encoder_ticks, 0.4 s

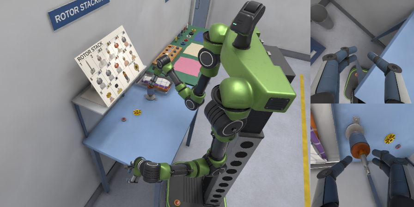R joints 40 2 124 -13 -94 -121, 430 -478 155, 38 17 -91, 6 98 21, 47, tips 0 -33 145, 12 31 147, -12 31 147. L joints 23 -13 125 50 -90 82, 464 262 107, 47 0 -88, 23 -97 12, 24, tips 0 21 146, 12 -20 147, -12 -20 146. Torso joints 638. Base. Camera 303 767 1153, 6 -71 -70, -99 -10 2
2504,2068,3454,1905,984,670,47,0,-33,145,12,31,147,-12,31,147,2305,1898,3466,2617,1022,2986,24,0,21,146,12,-20,147,-12,-20,146,638,0,0,2048

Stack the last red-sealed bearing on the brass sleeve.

2522,2046,3483,1919,986,642,48,0,-33,145,12,31,147,-12,32,147,2304,1898,3465,2617,1022,2986,24,0,21,146,12,-20,147,-12,-19,146,638,0,0,2048
